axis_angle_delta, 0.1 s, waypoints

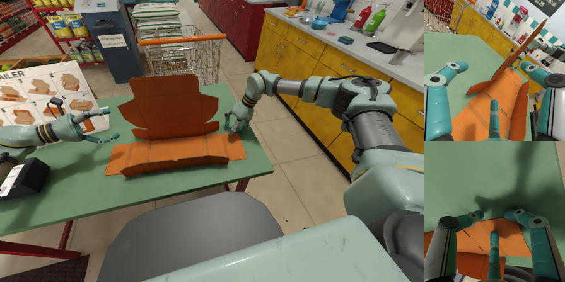R 562 -234 23, 2 33 -94, -89 -42 -17, 44, tips 0 -30 147, 26 15 146, -26 15 146. L 600 239 157, 33 -93 -17, -37 -29 88, 104, tips 0 60 147, 52 -30 147, -52 -30 147. Base. Camera 98 -17 548, 62 -16 -77, -25 -97 0

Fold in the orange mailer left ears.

right position: -2.7 1.7 1.0; rotation: -0.14 0.33 -0.94 14.4; gripper: 8.3; thumb: 0.0 -1.3 0.0; index: 3.7 1.6 0.1; middle: -1.1 0.6 0.0
left position: 0.5 1.9 -2.0; rotation: 0.83 0.14 -0.54 10.3; gripper: 10.4; thumb: 0.0 0.0 -0.1; index: 0.0 0.0 -0.1; middle: 0.0 0.0 0.0
base: 0.0 0.0 0.0
